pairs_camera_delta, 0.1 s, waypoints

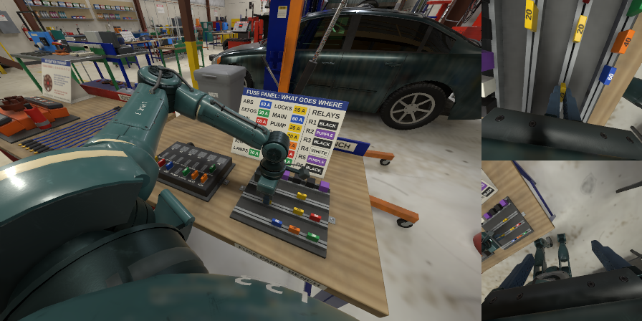R 395 7 63, 0 77 64, 73 44 -52, 110. L 87 125 537, 0 76 65, -42 59 -69, 8. Base. Head 43 40. Camera 486, 0 -77 -64

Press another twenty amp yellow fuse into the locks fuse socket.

R: position x=+0 y=+0 z=+0 | L: position x=+0 y=-3 z=-3 grip=-8 | base forward=-1 left=+0 turn_left=+0.0 | head pan=-0.1 tilt=-0.1
